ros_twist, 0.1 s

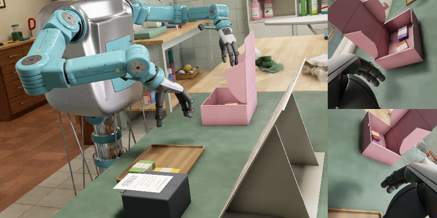R 455 -328 109, 0 0 -100, 51 86 0, 89, tips 15 -5 125, 21 99 125, 4 99 126. L 470 281 142, 0 0 -100, -62 79 0, 73, tips 15 -3 125, 21 -91 125, 4 -91 125. Base. Camera 933 -1423 501, -40 87 -29, 92 38 -13

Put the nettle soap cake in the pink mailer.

right_twist: {linear: {x: -0.014, y: -0.267, z: 0.005}, angular: {x: -0.01, y: 0.01, z: 0.62}}
right_gripper: {position: 0.089}
right_thumb: {thumb_x: 0.000, thumb_y: 0.000, thumb_z: 0.000}
right_index: {index_x: 0.000, index_y: 0.000, index_z: 0.000}
right_middle: {middle_x: 0.000, middle_y: 0.000, middle_z: 0.000}
left_twist: {linear: {x: 0.000, y: 0.000, z: 0.000}, angular: {x: 0.00, y: 0.00, z: 0.00}}
left_gripper: {position: 0.073}
left_thumb: {thumb_x: 0.000, thumb_y: 0.000, thumb_z: 0.000}
left_index: {index_x: 0.000, index_y: 0.000, index_z: 0.000}
left_middle: {middle_x: 0.000, middle_y: 0.000, middle_z: 0.000}
cmd_vel: {linear: {x: 0.000, y: 0.000}, angular: {z: 0.00}}
